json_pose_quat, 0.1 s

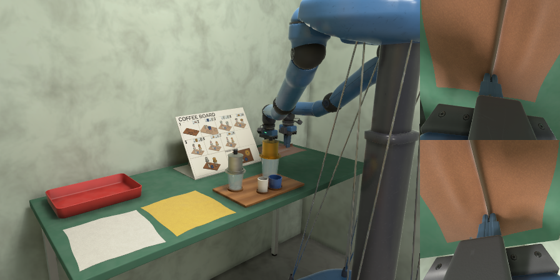R 665 -177 13, 0 0 -100, 98 21 0, 2. L 629 -17 13, 0 0 -100, -98 -21 0, 2. Base. Camera -865 1035 552, 88 -41 -26, -42 -91 -1
{"right": {"position": [0.665, -0.177, 0.013], "rotation": [0.002, 0.629, 0.778, -0.002], "gripper": 0.002}, "left": {"position": [0.629, -0.017, 0.013], "rotation": [0.000, -0.778, 0.628, -0.003], "gripper": 0.002}, "base": [0.000, 0.000, 0.000]}

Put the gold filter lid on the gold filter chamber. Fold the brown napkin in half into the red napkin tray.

{"right": {"position": [0.665, -0.177, 0.025], "rotation": [0.001, 0.629, 0.778, -0.003], "gripper": 0.000}, "left": {"position": [0.629, -0.017, 0.027], "gripper": 0.001}}
